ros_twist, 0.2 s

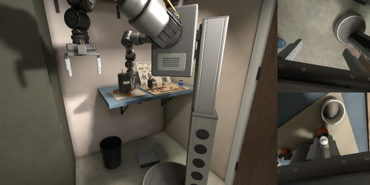R 505 -382 56, -10 16 -98, -85 -53 0, 23. L 401 300 284, 0 -1 -100, -73 -69 0, 110. Base. Camera -37 750 356, 36 -89 -28, -93 -37 -3

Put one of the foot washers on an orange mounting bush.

right_twist: {linear: {x: 0.002, y: 0.001, z: -0.025}, angular: {x: 0.00, y: 0.00, z: 0.00}}
right_gripper: {position: 0.021}
left_twist: {linear: {x: 0.000, y: 0.000, z: 0.000}, angular: {x: 0.00, y: 0.00, z: 0.00}}
left_gripper: {position: 0.110}
cmd_vel: {linear: {x: 0.000, y: 0.000}, angular: {z: 0.00}}
